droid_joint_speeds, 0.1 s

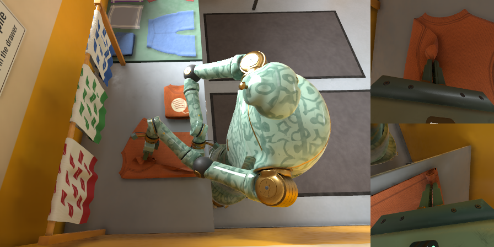R joints 66 23 -102 117 -149 49 -90, 294 88 829, -2 67 -74, -1 74 67, 5. L joints 50 -18 -40 54 22 -126 77, 567 34 834, 33 48 -81, 2 -86 -50, 4. Torso joints 312. Base. Camera 353 328 1896, 1 -41 -91, -100 0 -1

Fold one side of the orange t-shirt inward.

[0.02, 0.01, 0.00, 0.01, 0.03, 0.00, -0.01, 0.92, 0.02, -0.04, 0.02, -0.03, 0.00, -0.02, 0.01, 0.92, 0.000, 0.000, 0.000, 0.00]
